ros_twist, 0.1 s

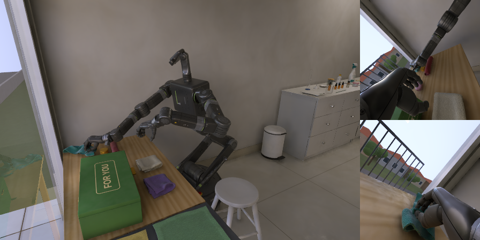R 789 -130 735, 48 -32 -82, 67 -46 58, 0, tips 16 43 122, 22 58 125, 4 57 124, -13 53 122, -28 54 109. L 520 232 893, 10 -24 -97, -37 89 -26, 46, tips 15 -16 125, 21 -77 126, 4 -77 126, -13 -77 121, -28 -79 110. Base. Camera 1001 1274 1419, -53 -77 -35, -82 57 -1

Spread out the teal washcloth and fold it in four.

right_twist: {linear: {x: 0.000, y: 0.000, z: 0.000}, angular: {x: 0.00, y: 0.00, z: 0.00}}
right_gripper: {position: 0.000}
right_thumb: {thumb_x: 0.000, thumb_y: 0.000, thumb_z: 0.000}
right_index: {index_x: 0.000, index_y: 0.000, index_z: 0.000}
right_middle: {middle_x: 0.000, middle_y: 0.000, middle_z: 0.000}
right_ring: {ring_x: 0.000, ring_y: 0.000, ring_z: 0.000}
right_little: {little_x: 0.000, little_y: 0.000, little_z: 0.000}
left_twist: {linear: {x: 0.000, y: 0.000, z: 0.000}, angular: {x: 0.00, y: 0.00, z: 0.00}}
left_gripper: {position: 0.046}
left_thumb: {thumb_x: 0.000, thumb_y: 0.000, thumb_z: 0.000}
left_index: {index_x: 0.000, index_y: 0.000, index_z: 0.000}
left_middle: {middle_x: 0.000, middle_y: 0.000, middle_z: 0.000}
left_ring: {ring_x: 0.000, ring_y: 0.000, ring_z: 0.000}
left_little: {little_x: 0.000, little_y: 0.000, little_z: 0.000}
cmd_vel: {linear: {x: 0.000, y: 0.000}, angular: {z: 0.00}}
